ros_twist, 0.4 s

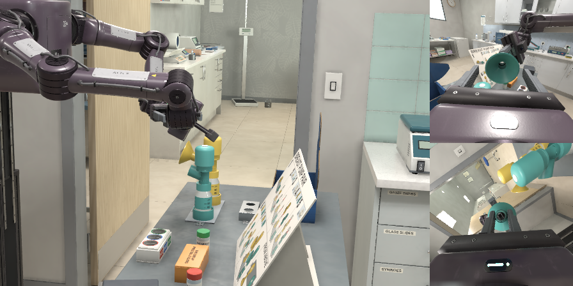R 569 -126 1160, -12 96 -26, -41 -28 -87, 26. L 536 -73 1159, 57 -82 0, -82 -57 0, 100. Base. Camera 920 -1736 1471, -16 96 -22, 98 17 3

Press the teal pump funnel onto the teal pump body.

right_twist: {linear: {x: 0.001, y: -0.002, z: -0.001}, angular: {x: 0.00, y: 0.00, z: 0.00}}
right_gripper: {position: 0.021}
left_twist: {linear: {x: 0.036, y: -0.059, z: 0.000}, angular: {x: 0.00, y: 0.00, z: 0.00}}
left_gripper: {position: 0.100}
cmd_vel: {linear: {x: 0.000, y: 0.000}, angular: {z: 0.000}}
